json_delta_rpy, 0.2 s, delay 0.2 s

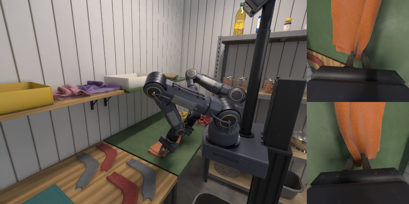R 378 -32 33, 44 0 -90, 90 0 44, 22. L 376 216 32, 43 0 -90, -90 0 -43, 22. Base. Camera -39 904 585, 56 -79 -27, -82 -58 1

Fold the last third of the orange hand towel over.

{"right": {"position": {"x": -2.1, "y": 0.5, "z": 2.5}, "grip": 0.48}, "left": {"position": {"x": -2.6, "y": -0.6, "z": 2.5}, "rotation": {"roll": 0.4, "pitch": 0.2, "yaw": 0.0}, "grip": 0.47}}
